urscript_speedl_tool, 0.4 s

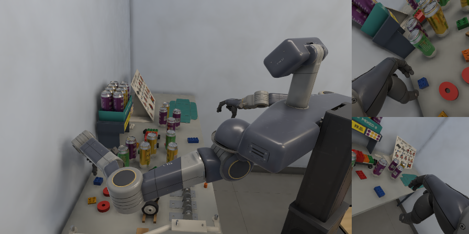R 299 532 1216, -23 93 29, -59 -37 72, 73, tips 15 2 124, 24 91 125, 7 91 126, -10 41 66, -22 39 59. L -293 655 861, -11 99 5, -3 5 -100, 41, tips 15 -19 124, 24 -75 125, 6 -75 125, -10 -40 66, -21 -39 60. Base. Camera 1568, 3 42 91, 100 -6 0

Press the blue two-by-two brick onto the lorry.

speedl(in_tool([0.000, 0.000, 0.000, 0.00, 0.00, 0.00]), a=5) # right
rq_move(60) # right
set_thumb([0.000, 0.000, 0.000]) # right
set_index([0.000, 0.000, 0.000]) # right
set_middle([0.000, 0.000, 0.000]) # right
set_ring([0.000, 0.000, 0.000]) # right
set_little([0.000, 0.000, 0.000]) # right
speedl(in_tool([-0.010, 0.006, 0.064, -0.07, -0.01, 0.20]), a=5) # left
rq_move(137) # left
set_thumb([0.001, 0.003, -0.001]) # left
set_index([-0.002, -0.002, -0.001]) # left
set_middle([0.000, 0.000, 0.000]) # left
set_ring([0.000, 0.000, 0.000]) # left
set_little([0.000, 0.000, 0.000]) # left
set_base([0.000, 0.000, 0.000])
